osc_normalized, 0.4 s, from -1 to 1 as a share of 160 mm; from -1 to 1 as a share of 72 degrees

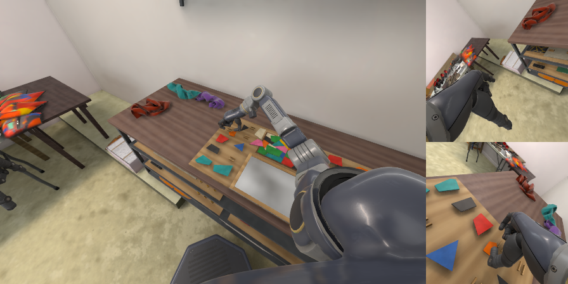R 580 -288 884, -8 6 -100, 54 84 1, 28, tips 16 17 107, 16 77 108, 6 43 75, -10 40 66, -21 39 60. L 432 417 1052, 0 0 -100, -98 -20 0, 72, tips 15 12 123, 15 -105 124, 6 -43 75, -9 -40 66, -21 -39 60. Base. Camera 106 -26 1416, 61 -22 -76, -34 -94 0

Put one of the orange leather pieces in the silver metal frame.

[0.016, -0.097, -0.087, 0.011, 0.006, 0.051, 0.42, 0.000, 0.000, 0.000, 0.000, 0.000, 0.000, 0.000, 0.000, 0.000, 0.000, 0.000, 0.000, 0.000, 0.000, 0.000, 0.000, 0.000, 0.000, 0.000, 0.000, 0.000, -0.49, 0.000, 0.000, 0.000, 0.000, 0.000, 0.000, 0.000, 0.000, 0.000, 0.000, 0.000, 0.000, 0.000, 0.000, 0.000, 0.000, 0.000, 0.000]
